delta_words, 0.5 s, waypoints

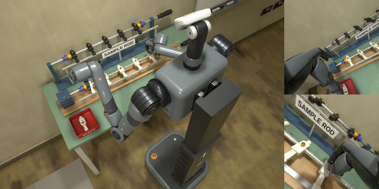R 1 1268 1148, 0 100 1, -58 -1 82, 1, tips 17 38 123, 24 56 124, 6 54 124, -14 43 57. L -357 1018 728, 0 100 0, 63 0 -78, 96, tips 17 13 122, 29 -106 123, 6 -107 125, -18 -107 121. Base. Camera 1390, -4 85 53, 100 4 0

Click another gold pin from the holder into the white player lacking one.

R down 20 tipright 1 close 1t504528487i499485494m500485492r500499500 L away 2 tipaway 0 B500500500
